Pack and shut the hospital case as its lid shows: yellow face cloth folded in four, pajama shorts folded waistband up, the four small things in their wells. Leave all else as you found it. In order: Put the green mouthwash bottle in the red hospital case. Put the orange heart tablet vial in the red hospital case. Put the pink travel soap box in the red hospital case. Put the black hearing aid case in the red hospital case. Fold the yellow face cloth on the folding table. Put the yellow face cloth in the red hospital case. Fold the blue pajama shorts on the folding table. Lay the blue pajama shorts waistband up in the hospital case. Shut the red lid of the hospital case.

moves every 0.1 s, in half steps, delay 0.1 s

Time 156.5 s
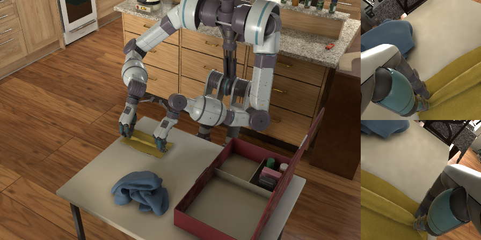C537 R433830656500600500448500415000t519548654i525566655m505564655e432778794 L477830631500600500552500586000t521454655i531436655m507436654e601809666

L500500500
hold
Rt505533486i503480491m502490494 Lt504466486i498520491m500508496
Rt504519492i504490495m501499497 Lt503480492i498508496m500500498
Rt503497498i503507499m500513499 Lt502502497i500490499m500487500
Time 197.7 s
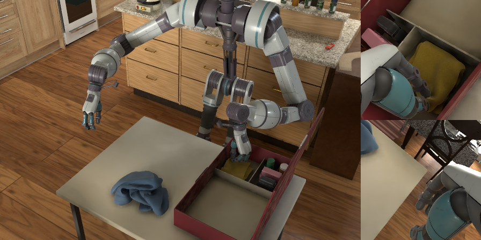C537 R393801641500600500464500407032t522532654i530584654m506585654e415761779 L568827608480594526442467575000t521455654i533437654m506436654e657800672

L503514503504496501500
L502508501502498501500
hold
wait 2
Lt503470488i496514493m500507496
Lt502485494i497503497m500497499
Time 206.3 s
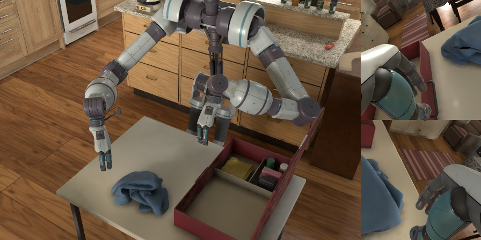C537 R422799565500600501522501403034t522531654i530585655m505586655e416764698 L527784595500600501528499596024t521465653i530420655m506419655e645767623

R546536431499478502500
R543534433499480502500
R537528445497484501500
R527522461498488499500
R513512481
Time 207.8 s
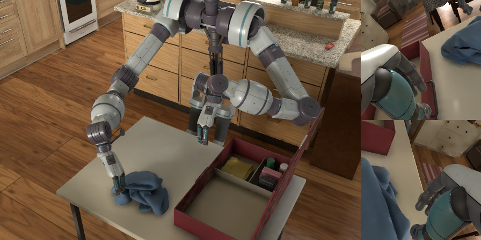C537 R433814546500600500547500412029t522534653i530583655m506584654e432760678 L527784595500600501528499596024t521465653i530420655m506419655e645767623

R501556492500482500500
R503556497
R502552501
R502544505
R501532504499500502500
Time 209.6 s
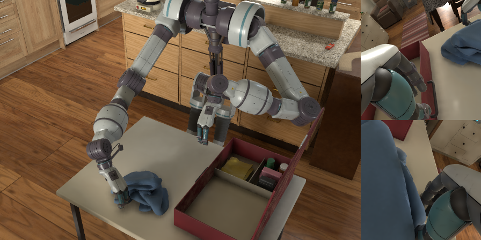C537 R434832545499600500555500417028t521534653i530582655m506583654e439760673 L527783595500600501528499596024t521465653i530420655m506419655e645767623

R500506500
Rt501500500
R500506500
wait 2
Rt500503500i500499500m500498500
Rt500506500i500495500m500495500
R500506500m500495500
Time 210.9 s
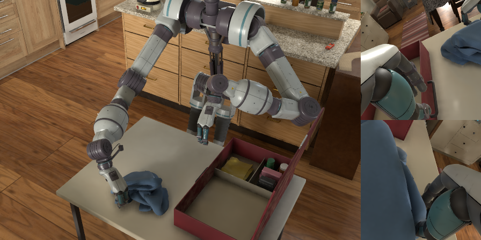C537 R434833545499600500555501417012t521542653i530574655m506573655e439760673 L527784596500600501528499596024t521465653i530420655m506419655e645767623

Rt501500500i500493500m500494500
Ri500492499m500494499
R498508499i500492499m500494499
Ri499492499m500494500
Rt500501500i499493499m500495500
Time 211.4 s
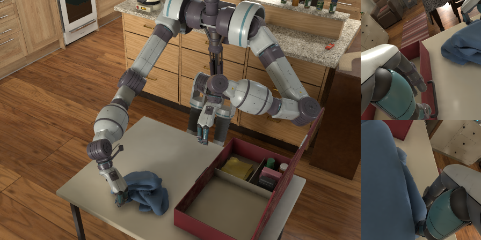C537 R434833545499600500555500417004t521541654i530567656m505565655e440760672 L528783595500600501528499596024t521465653i530420655m506419655e645767623

Rt501509498i499493498m501498499
Rt502521494i499486495m501495497
Rt503531489i499481491m501492495
Rt504532488i499479491m501491495
R499508502i499478490
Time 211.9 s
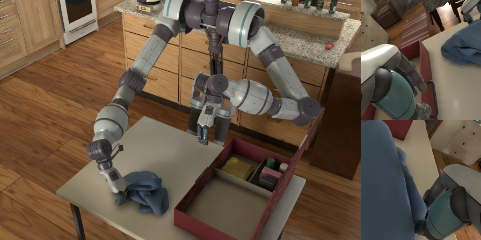C537 R434833545499600500555500417000t521544653i529564655m506562654e440760672 L527783596500600501528499596024t521465653i530420655m506419655e645767623

Rt504531488
Rm500491495
hold
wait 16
R499494502
R499484504501502498500
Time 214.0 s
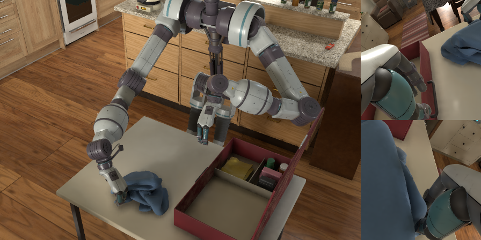C537 R434833545499600500555500417000t521544653i530564655m506561654e439761673 L527783595500600501528499596024t521465653i530420655m506419655e645767623

R499468504
R499454504498504499500
R500446506498506499500
R500448511501506498500
R502450511499506497500
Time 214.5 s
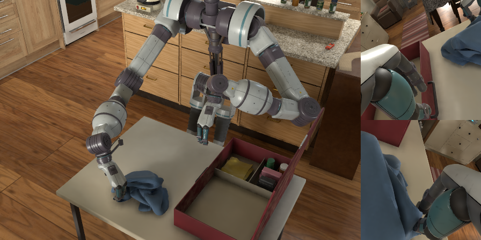C537 R434822546500600499552499415000t521545653i530564655m506561653e434762678 L527783595500600501528499596024t521465653i530420655m506419655e645767623

R502450513497508497500
R505454517495510496500
R504452518495512496500
R504450518493512495500
R503450520493510495500
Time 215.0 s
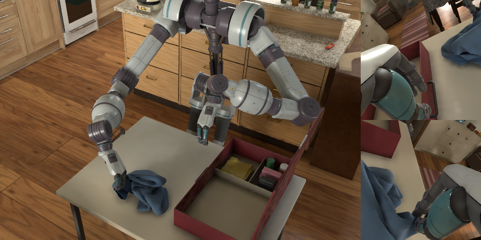C537 R435809550502600495545495411000t521545653i530564655m506561653e427765687 L527783595500600501529499596024t521465653i530420655m506419655e645767623

R505454521492510497500
R506452519494510498500e476506532
R506452519495510496500
R504452518495510496500
R503462516495510496500
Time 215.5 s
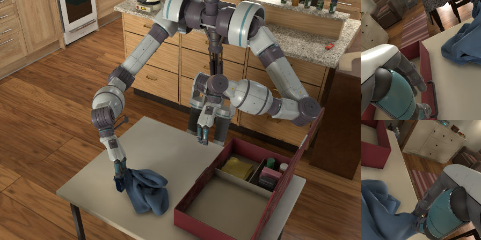C537 R436796555504599489536488407000t521545653i530564655m506561653e422768695 L527783595500600501528499596024t521465653i530420655m506419655e645767623

R502472511497506497500
R502486505
hold
R500500500500500500500
hold
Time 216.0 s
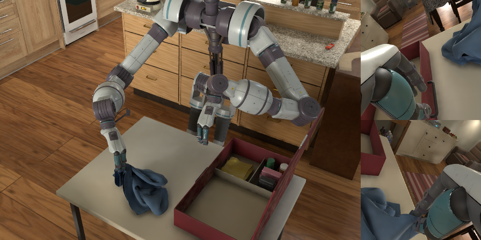C537 R437792557505599487532486406000t521545653i530564655m506561653e421768697 L527784595500600501528499596024t521465653i530420655m506419655e645767623

hold
hold
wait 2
R491502501 L491502488500502500500t500502500i500498500m500499500
R479506505502496501500 L483502477500506500500t500505500i500495500m500496500
R464508506504492501500 L470502459500510500500m500496500
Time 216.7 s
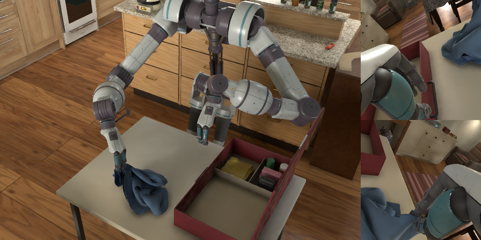C537 R436792557505599487533486406000t521545653i530564655m506561653e420768697 L526784594500600501529499596026t521466653i530419655m506419655e643767623

R453510506506490502500 L463504449500512500500
R449512507506490502500 L459504443500512500500
R450514510506490502500 L459506443499512502500
R452512510506490502500 L458504445499512502500
R452508510504490501500 L458504445497512501500
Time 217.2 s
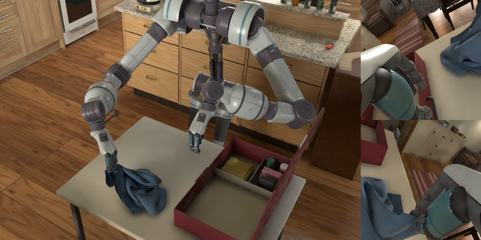C537 R424795559504600492541491409000t521545653i530564655m506561653e417764696 L517785581500600501539499592034t521469653i530415655m506415655e635768618

R452510510504490501500 L458504445497514501500e469494480
R452514510506490502500 L459506443499514502500e470492478
R453514506506490502500 L459504443499512502500
R460518505506490502500 L461506443499512502500
R473526503505490504500 L461508443497514501500
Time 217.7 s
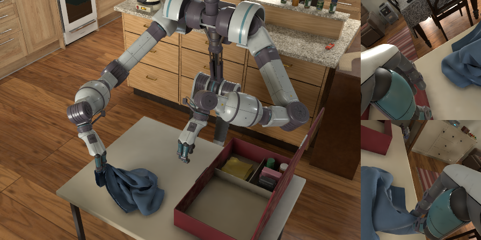C537 R412798561503600496549495413000t521545653i530564655m506561653e416759693 L506786566500600500550499587034t521469653i530415655m506415655e626767612

R485530499503492503500 L460510445497514501500
R497536497503492503500 L460512445499512502500
R501542496503492503500 L458514445499512502500
R504544495503492503500 L458514445500514500500
R506546494502492501500 L458516447500514500500
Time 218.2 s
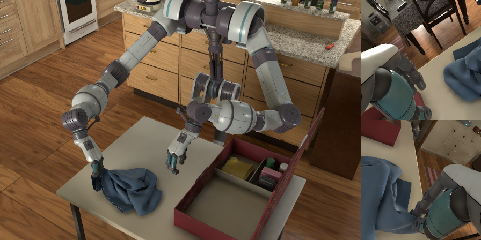C537 R409807561500600499555499417000t521545653i530564655m506561653e419758689 L496788552500600500560500580034t521469653i530415655m506415655e615766608

R512544491502492501500 L459516449499514502500
R514548490502494501500 L460518452497514501500
R522552485 L462522457497514501500
R527556484 L463522461499512502500
R527548484 L470522470499510502500
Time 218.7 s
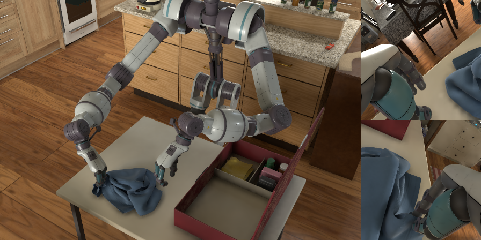C537 R413820558500600500559500420000t521545653i530564655m506561653e425760683 L485793539501600500569499572034t521469653i530415655m506415655e604765605

R521534488 L478514477
R511514493 L490506488497504501500
R504506499
hold
hold
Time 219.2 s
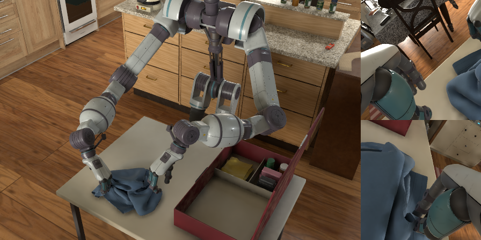C537 R417826556500600500559500420000t521545653i530564655m506561653e428761682 L481796535500600500572500569034t521469653i530415655m506415655e601765604

hold
hold
hold
Rt503527490i498481492m501495497
Rt502511496i499500499m500507500
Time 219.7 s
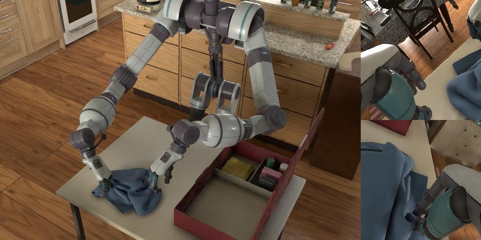C537 R417826556500600500559500420000t520545653i529564655m506561653e428761682 L481796535500600500572500569034t521469653i530415655m506415655e601765604

Rt501492499i501515500m500518501
Rt502484500i502521499m500523501
Rt501481501i501519498m500519500
Rt500489501i500510499m500509500
Rt500497500i500503500
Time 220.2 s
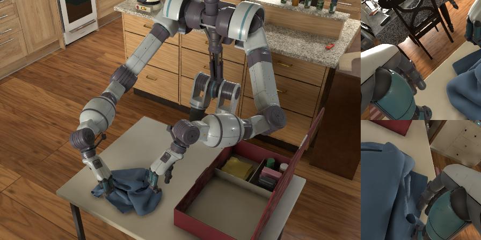C537 R417826556500600500559500420037t521529653i530587654m506586654e428761682 L481796535500600500572500569034t521469653i530415655m506415655e601765604

Ri500500501
Rt500501500
Ri500499500
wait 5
R498486499500502500500
R496472501500504500500
R493452502498506499500e476492519
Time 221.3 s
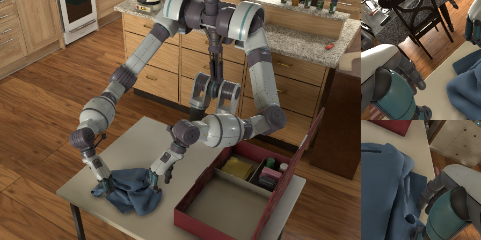C537 R416823556500600500558500419036t521530653i530586654m506587654e427760682 L481796535500600500572500569034t521469653i530415655m506415655e601765604

R490444505498510499500
R485448507500516500500
R484462509500522500500
R481474510500526500500
R480478510500528500500
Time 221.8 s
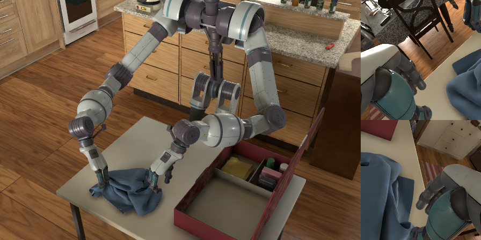C537 R413812558500600500545500411036t521530653i530586654m506587654e420761690 L481796535500600500572500569034t521469653i530415655m506415655e601765604

R478482513500530500500
R480486514500530500500
R478486515500530500500
R476484513500530500500 L500500500
R476486515500532500500
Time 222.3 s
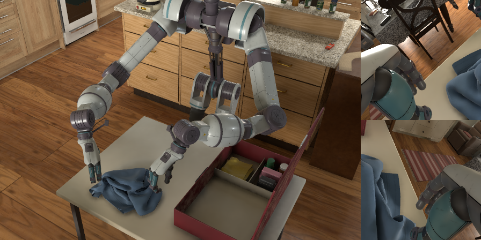C537 R407808561500600500520500402036t521530653i530586654m506587654e416763697 L481796535500600500572500569034t521469653i530415655m506415655e601765604

R476486515499532502500
R478484513499530502500
R478484513500528500500
R481488512500524500500
R486492510500518500500
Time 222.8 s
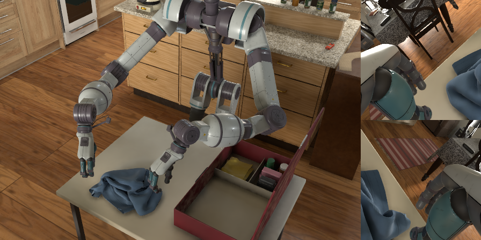C537 R401804565500600500494500400036t521530653i530586654m506587654e413765703 L481796535500600500572500569034t521469653i530415655m506415655e601765604

R495494502500510500500
hold
R501500498
hold
hold
hold
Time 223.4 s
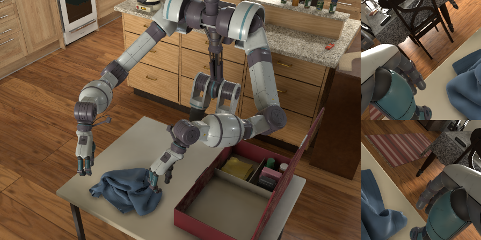C537 R400803565500600500489500401036t521530653i530586654m506587654e413766703 L481796535500600500572500569034t521469653i530415655m506415655e601765604

R496496505 L486502497t500499500i500501500m500501500
R491492512499502497500 L472504494
R484486520500506494500 L452508491e454494492
R478484526501508492500 L440510489500498500500e442492490
R475480527499508491500 L432508488
R480482527499506491500 L434510489500498500500
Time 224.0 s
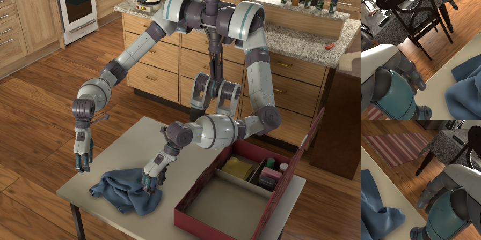C537 R397800570504600499485500401036t521530653i530586654m506587654e411765708 L471797533500600500572500569032t521469653i530416655m506416655e589764603

R482480527498506493500 L434510489
R480478527498508493500 L435510487
R479480529499508491500 L434512489500498500500
R481480529500506489500 L435516492
R478476537498508487500 L444522497
